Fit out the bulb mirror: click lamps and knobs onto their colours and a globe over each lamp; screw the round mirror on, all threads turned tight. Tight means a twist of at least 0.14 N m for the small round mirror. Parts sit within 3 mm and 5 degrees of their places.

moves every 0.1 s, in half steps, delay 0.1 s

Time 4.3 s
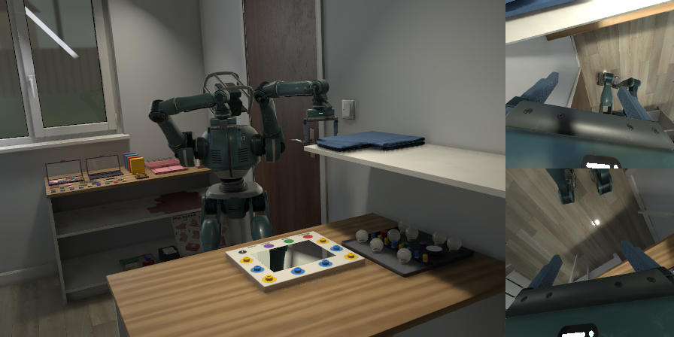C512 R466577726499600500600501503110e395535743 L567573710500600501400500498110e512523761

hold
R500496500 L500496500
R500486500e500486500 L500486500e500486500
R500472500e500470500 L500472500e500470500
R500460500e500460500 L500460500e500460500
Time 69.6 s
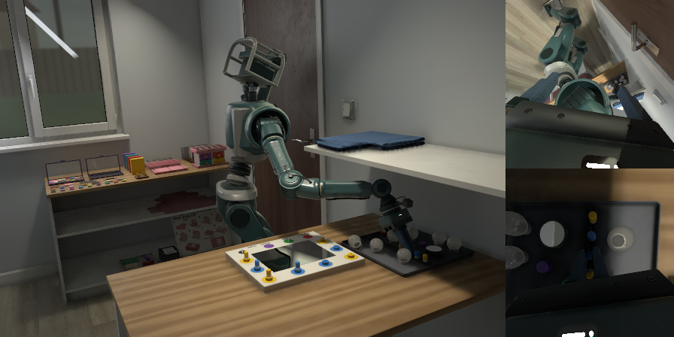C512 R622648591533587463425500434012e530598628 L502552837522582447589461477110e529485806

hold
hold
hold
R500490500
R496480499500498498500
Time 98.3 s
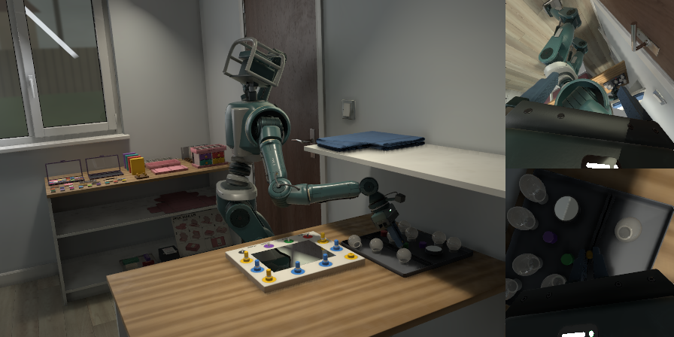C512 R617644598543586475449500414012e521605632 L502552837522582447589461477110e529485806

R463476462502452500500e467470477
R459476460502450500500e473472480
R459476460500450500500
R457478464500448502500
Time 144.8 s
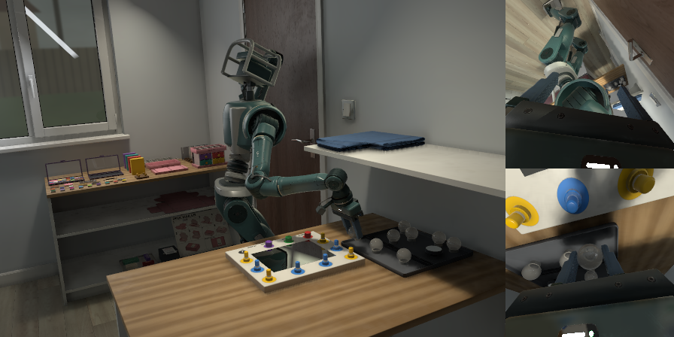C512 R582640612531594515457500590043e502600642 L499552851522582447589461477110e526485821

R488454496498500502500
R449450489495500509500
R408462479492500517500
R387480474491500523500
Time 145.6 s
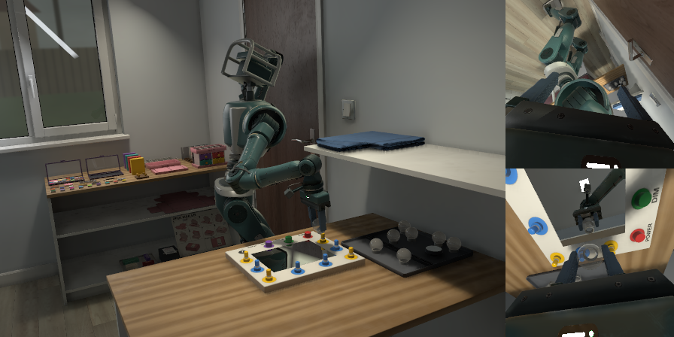C512 R547629603509599504457500590043e485594643 L499552851522582447589461477110e526485820

R369496469488500527500e440484522
R371496468488500525500
R373496470488500525500
R375496470488500525500
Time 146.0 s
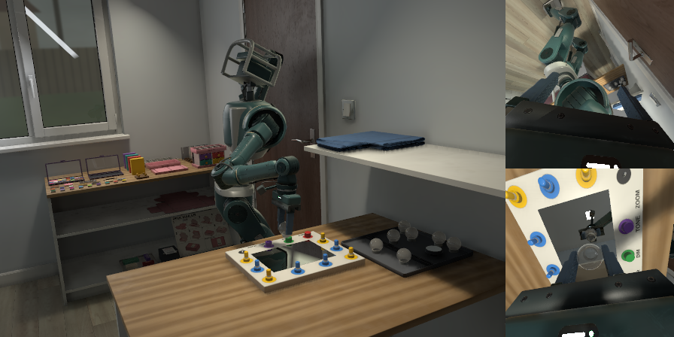C512 R518629596490599495457500590043e471590648 L499552851522582447589461477110e526485820

R385496472489500523500e458484526
R418504478492500515500e479506523
R453514487497500510500e492512515
R480512495
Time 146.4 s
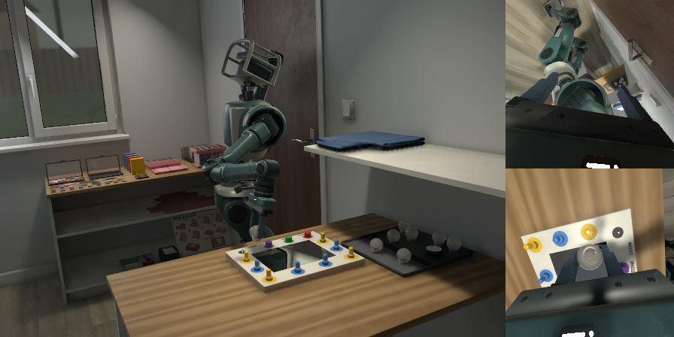C512 R496629591477597489457500590043e462587654 L499552851522582447589461477110e526485820

R494506499
hold
hold
hold
R489508494
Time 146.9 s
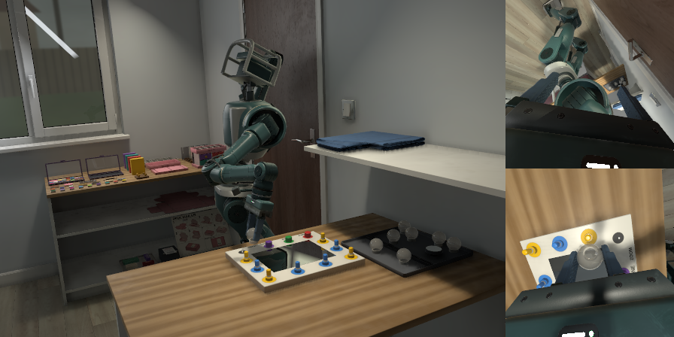C512 R494630590475596488457500590043e462588655 L499552851522582447589461477110e526485820

R476518486
R470528484
R472536486
R485536492
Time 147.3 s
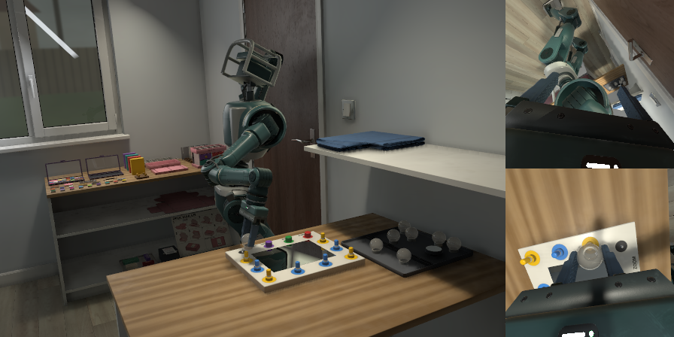C512 R489635588475596489457500590043e461588655 L499552851522582447589461477110e526485820

R496534497
R500528500
R500520500
R500516500
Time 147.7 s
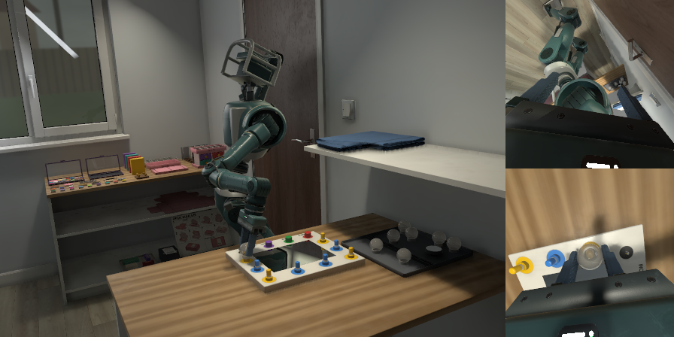C512 R488642587475596488457500590043e461590656 L499552851522582447589461477110e526485820

R500516500
hold
R500504500
R500504500500500500500
hold
R500506500
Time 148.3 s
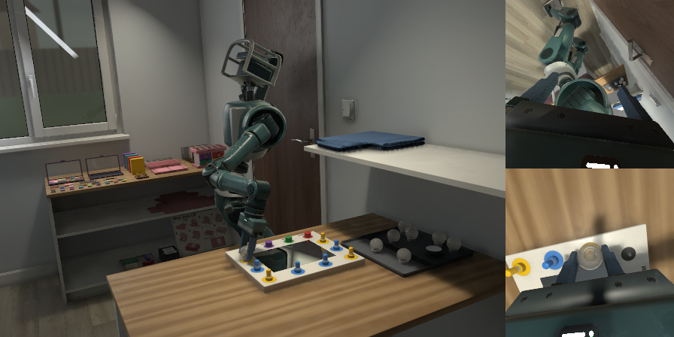C512 R488644587475596488457500590043e462591657 L499552851522581447589461477110e526485820

R498514502
R495522503
R495530505502502498500
R493534507
R493536507
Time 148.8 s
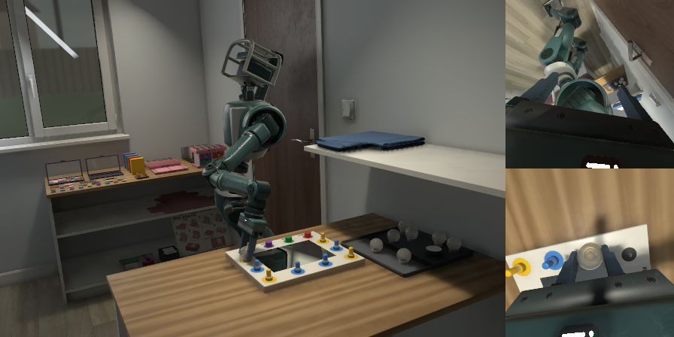C512 R488644587475596487457501590043e462591657 L499552852522581446589461477110e526485820

R493538507
hold
hold
hold
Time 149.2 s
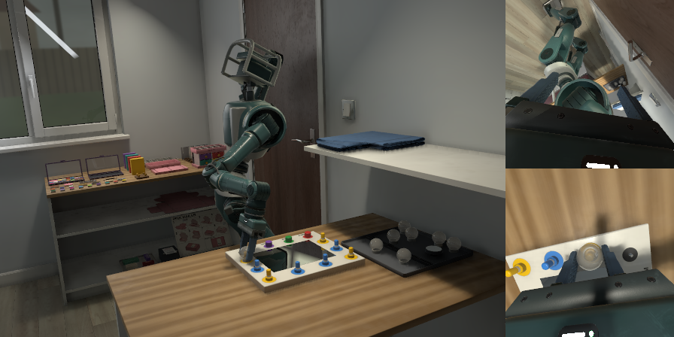C512 R488645587476596486457503590043e462592657 L499553852522581446589461477110e526485821

R495522505
R497510504506500501500
R500504502
R502500502
R502498502
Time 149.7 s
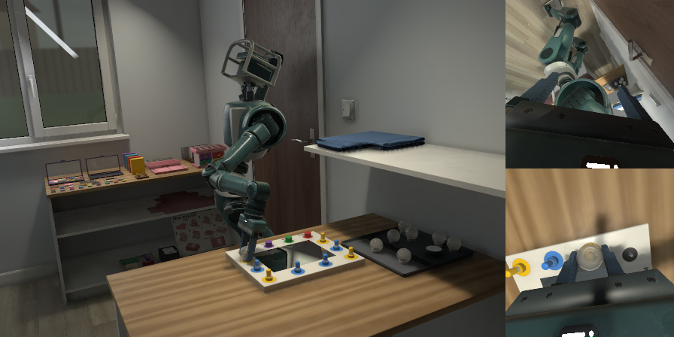C512 R488645587476596486457502590043e461592657 L499552851522581447589461477110e526486820

hold
R502496502504500503500
hold
hold
R500500500500500500500
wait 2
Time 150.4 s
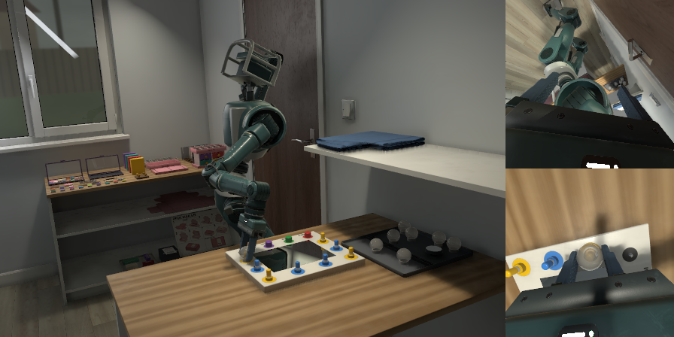C512 R488645587476596486457502590043e461592658 L499552851522582447589461477110e526485820

hold
R500500500500500500511
hold
hold
R500500500
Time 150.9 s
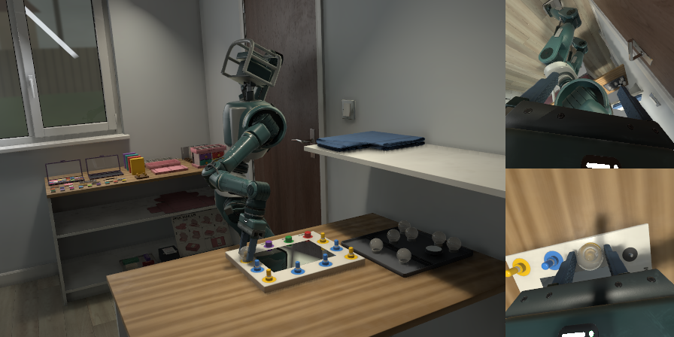C512 R488645587476596486457502590054e461592658 L499552851522582447589461477110e526485820

R502492502502498500500
R509474507504494503500
R522462515501484504500e496496499
R542466530499468504500e496514514
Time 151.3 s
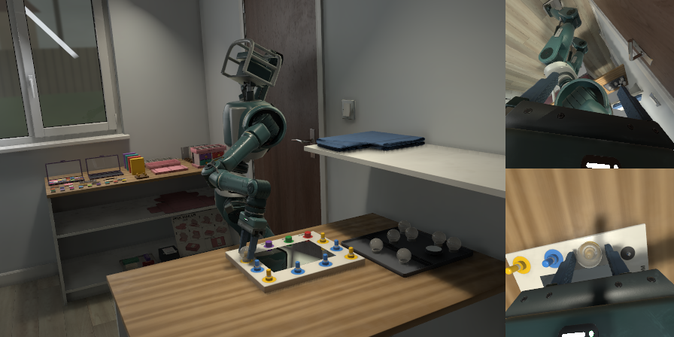C512 R489642588476596487455501589054e461590657 L499552851522582447589461477110e526485820

R559476543497454504500e494512517
R569480544497448506500
R573484539497448506500
R579488529495448503500e507504495
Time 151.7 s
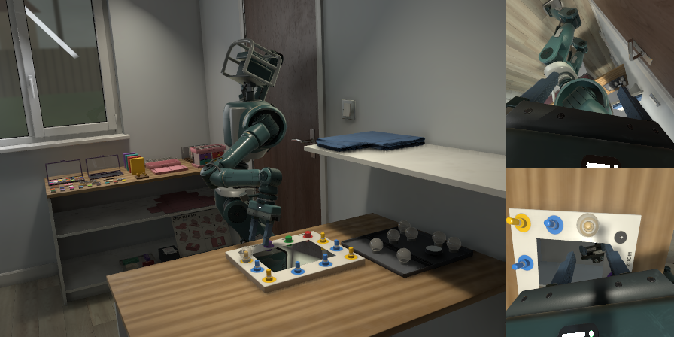C512 R501636596478595477429500571054e459592659 L499552851522582447589461477110e526485820

R586492522495446503500e521518491
R589498515495446503500e527512484
R592500509496446501500
R592500507496448501500e530502474
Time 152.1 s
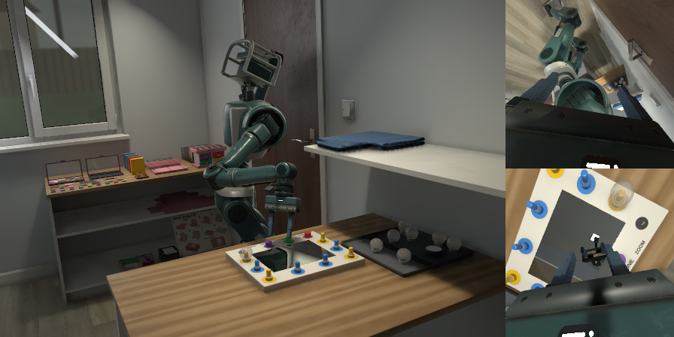C512 R519634601486593466407500537054e463593657 L499552851522582447589461477110e526485820

R592500507496448501500e537518479
R594500507494446499500
R596500507494446499500
R594500509494448499500
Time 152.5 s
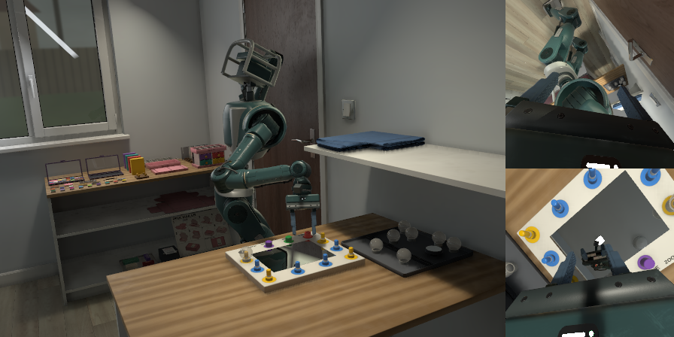C512 R540634603501591460400499496054e470595651 L499552851522581447589461477110e526486820

R594500509494448497500
R594500509494448497500
R593498511496446497500
R591500511497448495500
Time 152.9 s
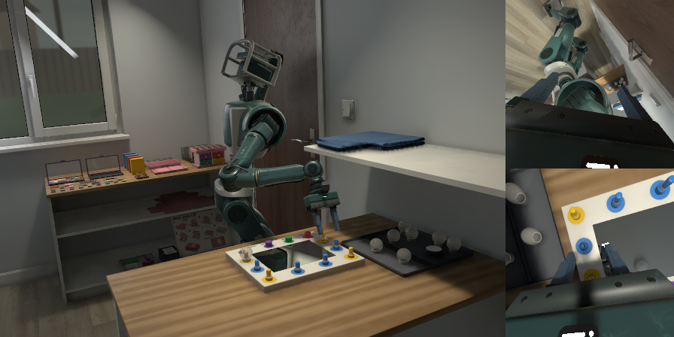C512 R562634605519589459410499456054e479592644 L499552851522582447589461477110e526485820

R595500513497448495500
R593502513497448495500
R578510509497456495500
R550526505499474496500
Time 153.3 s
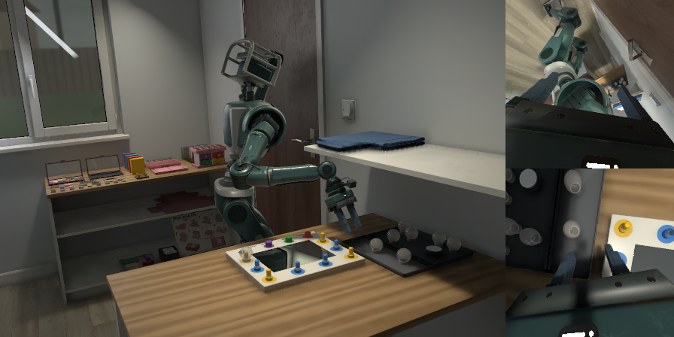C512 R582634607536588468435499424054e489589638 L499552851522581447589461477110e526485820

R526530502498490498500e517496494
R508518499
hold
R498502500502500500500
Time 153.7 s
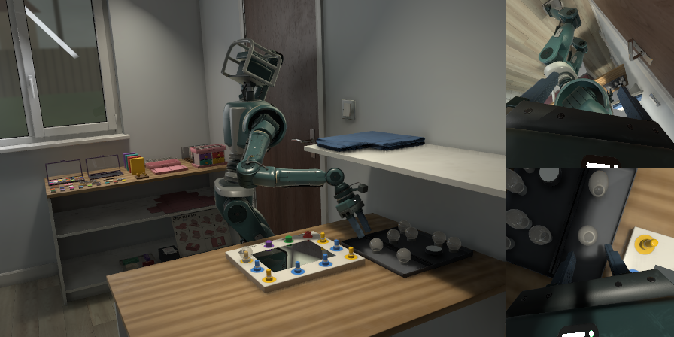C512 R590639608541587471444499417054e493587637 L499552851522582447589461477110e526485820

R500500500
hold
hold
R511512491
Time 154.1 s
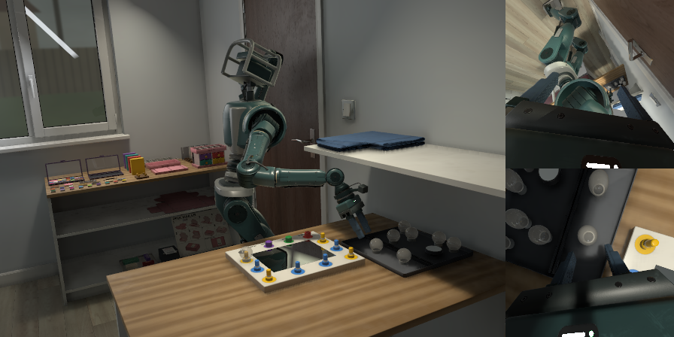C512 R590639608541587472444500417054e493587637 L499552851522582447589461477110e526485820

R523526483
R529534480
R531534478
R527528482
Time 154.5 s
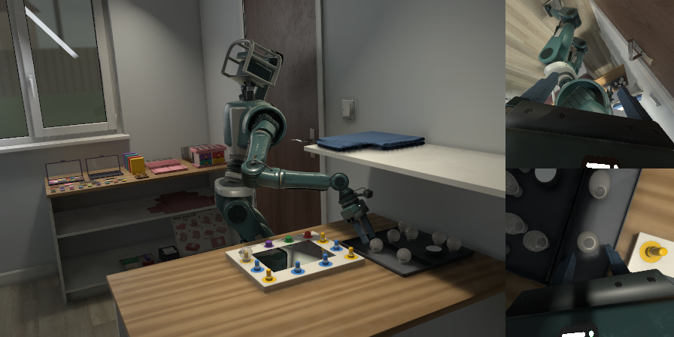C512 R594643605541587472444500417054e498587635 L499552851522582447589461477110e526485820

R522522485498498498500
R513512492
R505504497500500500500
hold
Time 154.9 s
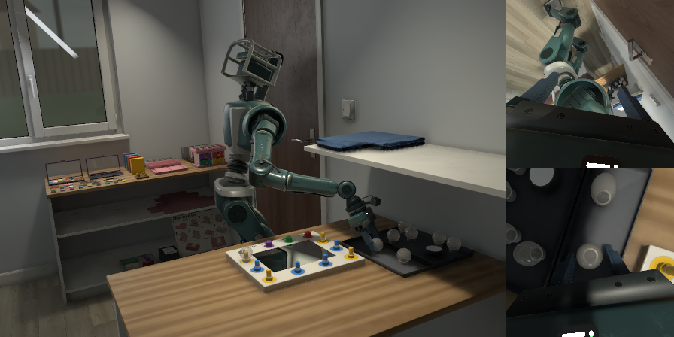C512 R599648602542586472445500416054e504587635 L499552851522582447589461477110e526485820

hold
R500500500500500500476
hold
hold
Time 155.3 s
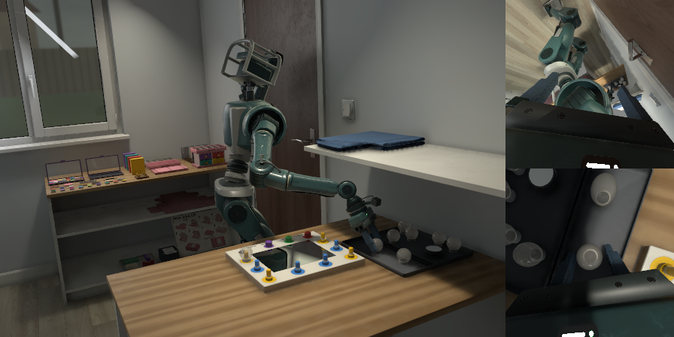C512 R599648602542587472445500417049e504587635 L499552851522582447589461477110e526485820

hold
hold
hold
R494480499
R485458494500502500500
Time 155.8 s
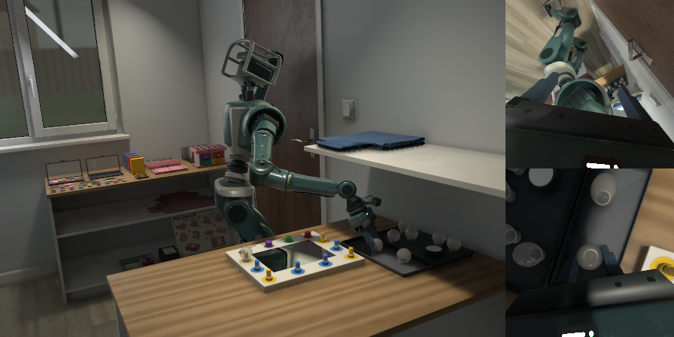C512 R599649602542587472445500417042e504587635 L499552851522582447589461477110e526485820

R454448481500504500500
R426446469500506500500
R407448459500508500500e426512522
R399456456500510500500e433526531
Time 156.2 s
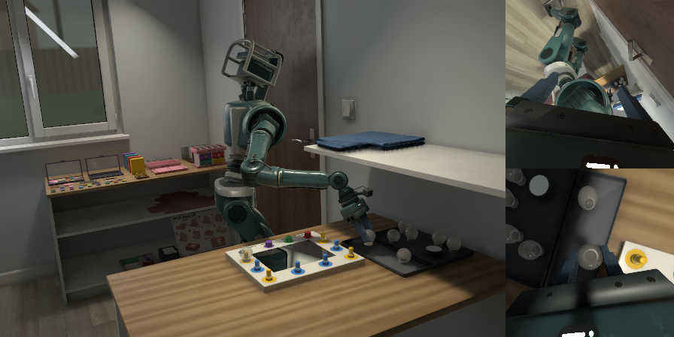C512 R589638598541586471443500418042e495586636 L499552851522582447589461477110e526485820

R392470452500510500500e438532538
R392482452500508500500e448532541
R390492452500508500500e452522538
R388498452500510502500e462526539
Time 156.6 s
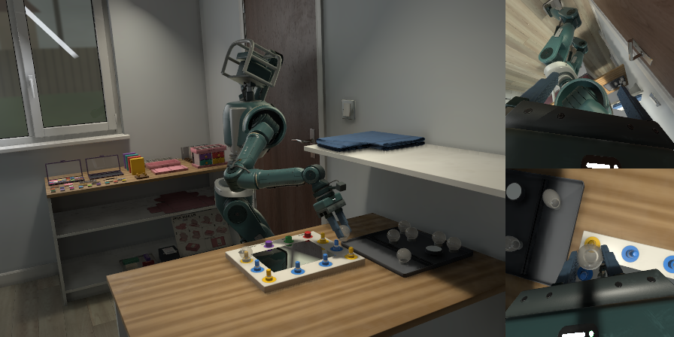C512 R566630588540586468437500422042e481593644 L499552851522582447589461477110e526485820

R390502452500508502500e467522534
R390502452500508500500e466506526
R390500452500508500500e473502520
R390500452500508500500e485510518
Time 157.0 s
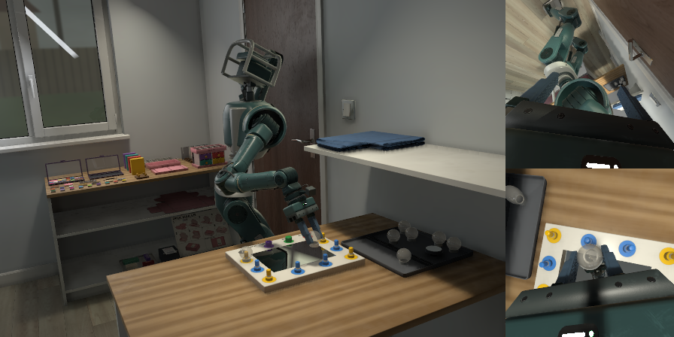C512 R541630577537586466433500426042e472596651 L499552851522581447589461477110e526486820

R390502452500510500500e486502512
R394500453500510502500e483488504
R393500455500508502500e484480498
R401500458500508500500e495488495
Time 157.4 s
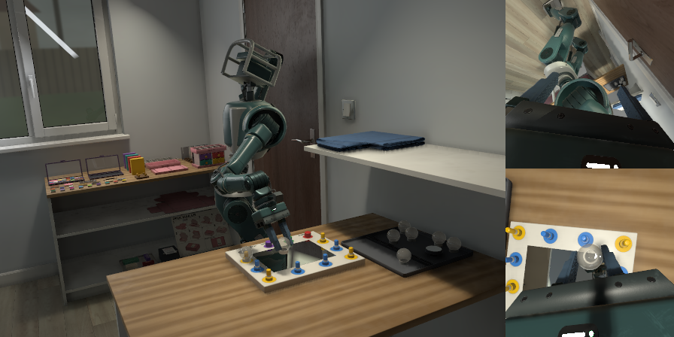C512 R517630566535586464428500431042e469596654 L499552851522582447589461477110e526485820

R430508468e511502493
R462516481500504502500e513508496
R487512490
hold
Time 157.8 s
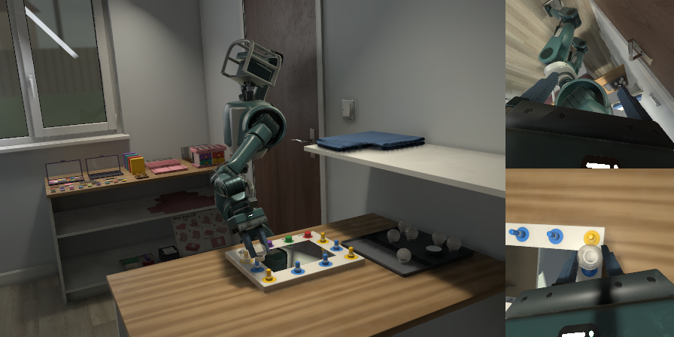C512 R501632559533587463425500434042e469595653 L499552851522581447589461477110e526485820

R500500500
hold
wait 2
R514502486
R528506472
